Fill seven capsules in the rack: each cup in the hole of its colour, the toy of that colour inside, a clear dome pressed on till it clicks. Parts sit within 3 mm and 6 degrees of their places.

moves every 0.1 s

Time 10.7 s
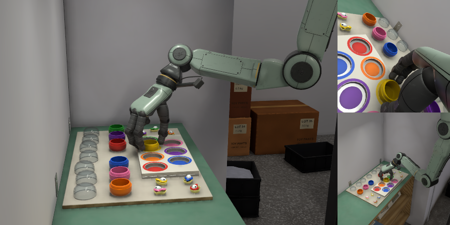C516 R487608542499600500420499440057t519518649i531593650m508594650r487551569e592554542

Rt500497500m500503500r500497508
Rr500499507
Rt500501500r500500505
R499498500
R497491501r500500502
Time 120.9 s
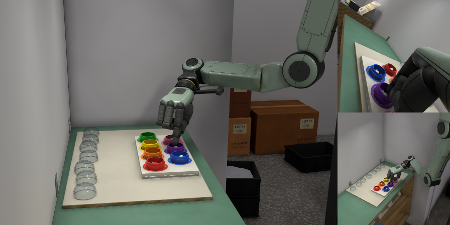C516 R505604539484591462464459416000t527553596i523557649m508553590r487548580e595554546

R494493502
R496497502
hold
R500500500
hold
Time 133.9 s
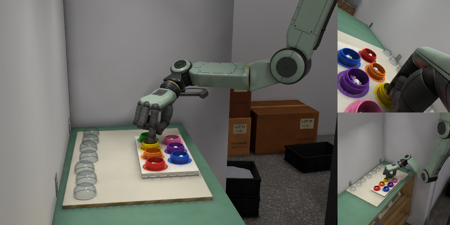C516 R488606543478591466450459423000t527553596i523558649m508553590r487548580e586552550

hold
R501502501
R501501501
R500499500
R500494500i500499500
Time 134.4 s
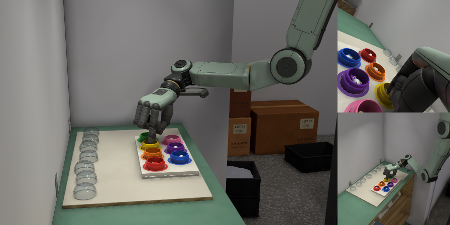C516 R488606543478591466450459423000t527553596i523559649m508553590r487548580e587552550

R500489500
R497489502
R495493503
R496497503
hold
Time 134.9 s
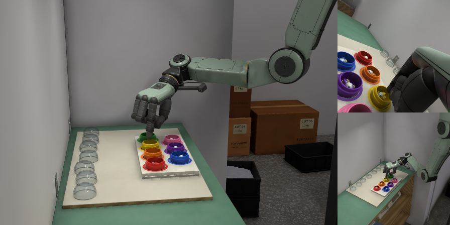C516 R487602544478591466450460423000t527553596i523558649m508553590r487548580e586552550

hold
hold
R502506497
R504513495
R503513496
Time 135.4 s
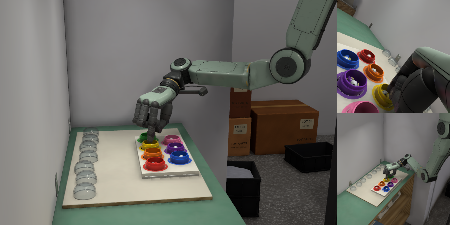C516 R488606543478591466450459423000t527553596i523558649m508553590r487548580e586552550

R501508498
Ri500499500
R500503500
R500503500
R501502501
hold
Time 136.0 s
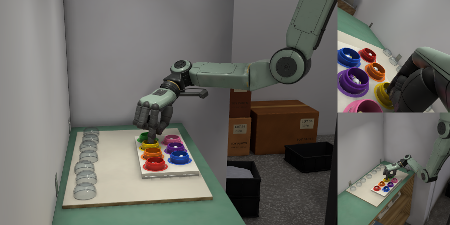C516 R488607543477591466450459423000t527553596i523558649m508553590r487548580e586552550

hold
R501501500
R501499500
R501494500
R500490501
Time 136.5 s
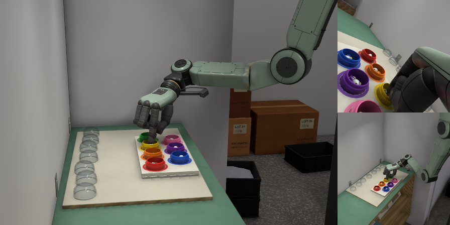C516 R488605543478591466450459423000t527553596i523557649m508553590r487548580e587553549

R497490502
R495493503
R496496503
hold
R500500500
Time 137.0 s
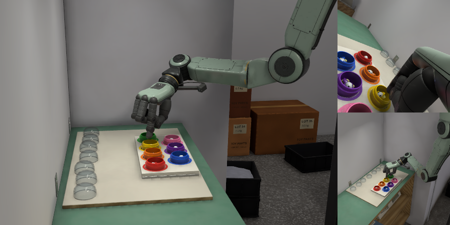C516 R486602545478591466450459423000t527553596i523557649m508553590r487548580e585552550

hold
R501501499
R501505496
R501510493
R501510495
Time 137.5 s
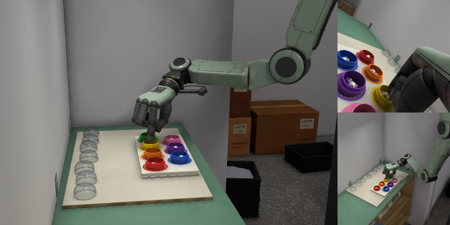C516 R487605543478591466450460423000t527553596i523557649m508553590r487548580e586552550

R501508498
hold
R500501500
hold
Ri500501500
hold
R500501501
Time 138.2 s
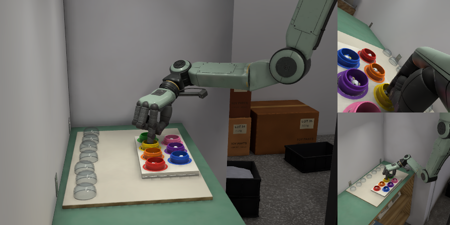C516 R487606543478591466450459423000t527553596i523557649m508553590r487548580e586552549

R501501501i500502501
R501501501
R501501501
R501501501
Ri500499500
hold
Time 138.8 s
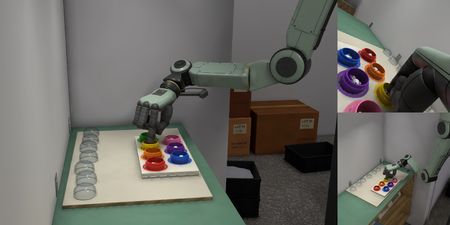C516 R488606543478591466450459423000t527553596i523559650m508553590r487548580e586552550

hold
R501500501i500498499
hold
R501501501i500497499
R501501501
